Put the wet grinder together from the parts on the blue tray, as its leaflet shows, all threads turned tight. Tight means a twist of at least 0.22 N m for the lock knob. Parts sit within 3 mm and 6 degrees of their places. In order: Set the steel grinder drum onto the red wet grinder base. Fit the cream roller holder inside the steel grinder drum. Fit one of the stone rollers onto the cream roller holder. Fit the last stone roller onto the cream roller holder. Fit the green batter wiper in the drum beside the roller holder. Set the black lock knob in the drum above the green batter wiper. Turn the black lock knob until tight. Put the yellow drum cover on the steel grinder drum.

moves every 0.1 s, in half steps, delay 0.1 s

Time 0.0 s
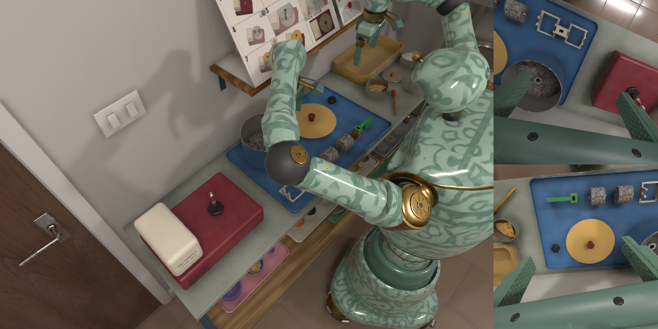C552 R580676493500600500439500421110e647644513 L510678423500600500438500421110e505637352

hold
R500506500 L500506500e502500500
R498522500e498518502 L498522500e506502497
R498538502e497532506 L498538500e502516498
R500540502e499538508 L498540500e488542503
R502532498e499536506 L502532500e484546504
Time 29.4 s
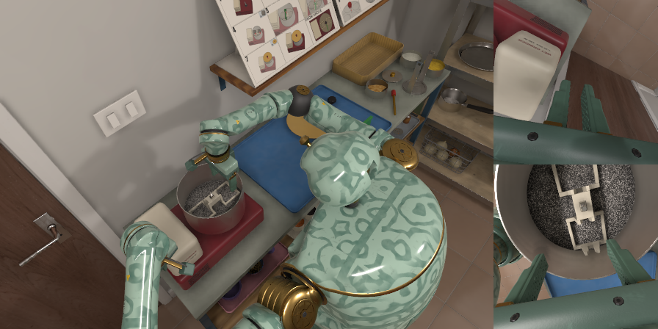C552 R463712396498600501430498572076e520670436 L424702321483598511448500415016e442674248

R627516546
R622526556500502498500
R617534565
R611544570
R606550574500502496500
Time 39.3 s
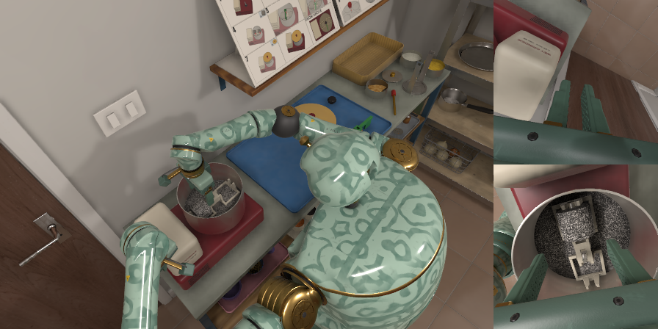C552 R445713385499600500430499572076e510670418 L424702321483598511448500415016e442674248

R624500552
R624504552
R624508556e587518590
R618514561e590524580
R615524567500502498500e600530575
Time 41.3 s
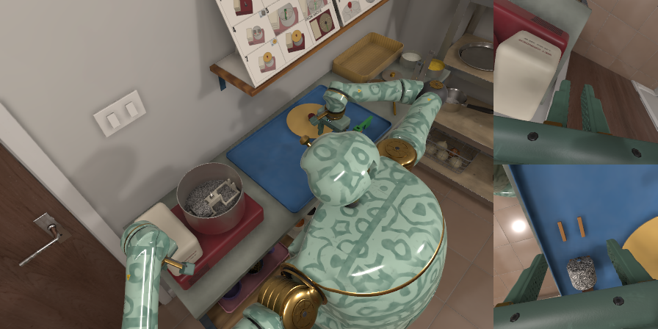C552 R555741459499600500433500574076e628687450 L424702321483598511448500415016e442674248

R576532557
R554522539
R528512521
R511504507
hold
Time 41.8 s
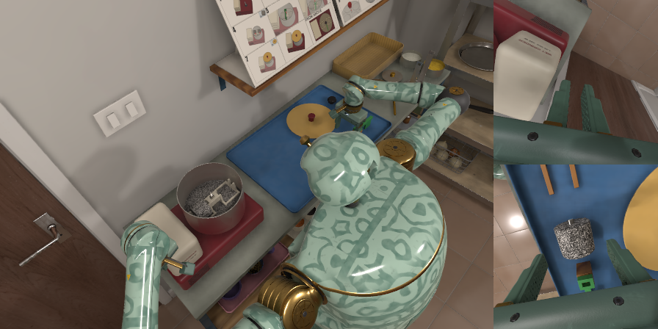C552 R572748473499600500433500574076e637686441 L424702321483598511448500415016e442674248

hold
R500500500500502500500
R500502500
R500518500500500500500
R500538498
R500556498
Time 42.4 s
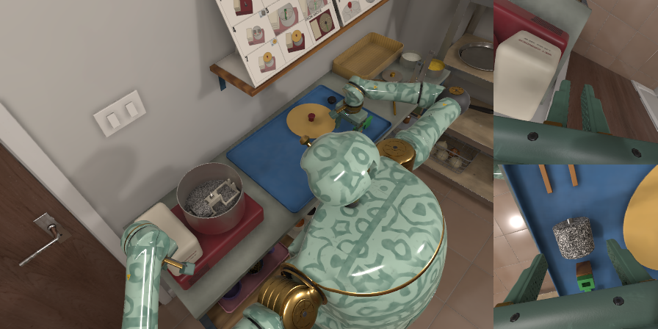C552 R572750473499600500433500574076e637686442 L424702321483598511448500415016e442674248

R500564500500498500500
R502554500
R502540500
R500522500
hold
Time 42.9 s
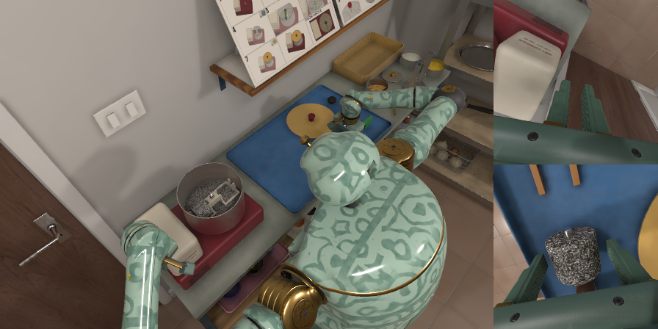C552 R572764473500600500432500574076e635687444 L424702321483598511448500415016e442674248

hold
hold
R500498500500500500460
R500498500500500500460
R500498500500500500460
R500498500502500500490
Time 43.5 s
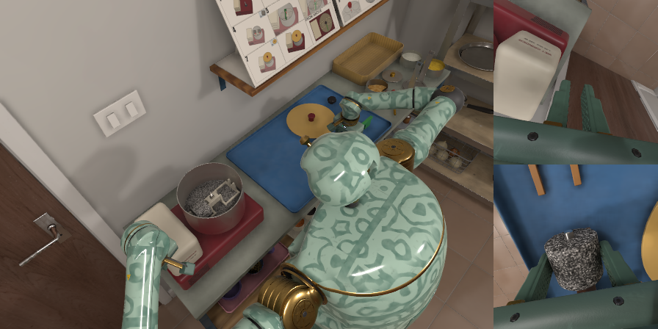C552 R572765473500600499432500574058e635687444 L424702321483598511448500415016e442674248

R500486500502500500490e508506495
R498462500500500500490
R485438489
R465424469
R443422451
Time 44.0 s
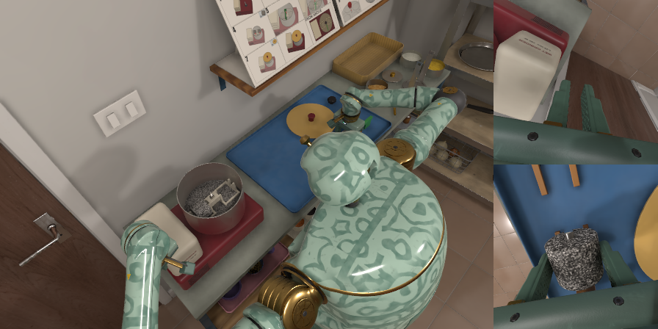C552 R571758472500600500432500574058e636687443 L424702322482598511448500414016e442674248

R424432437
R413442430
R408446427
R408446425500498502500
R410444424e403490556
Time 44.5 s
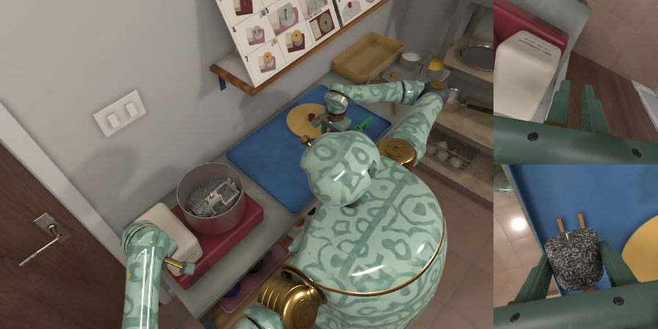C552 R552742456500600500432500574058e624687453 L424702321483598511448500414016e442674248

R410444424e391484553
R408444425e376478546
R408444425e365476535
R408444425e366470523
R410444424e366470511
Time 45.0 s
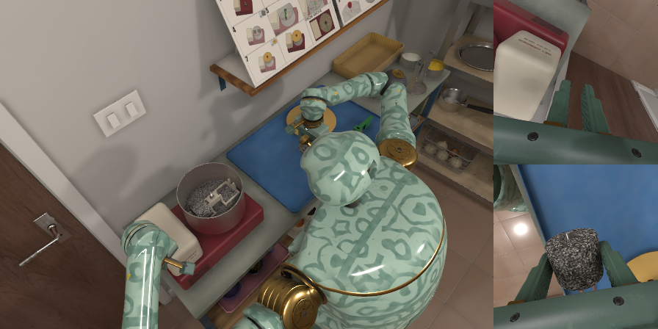C552 R528728437500600501432500573058e594683465 L424702322482598511448500414016e442674248

R410444424
R408444425498498502500
R408444425
R408446425
R405450429
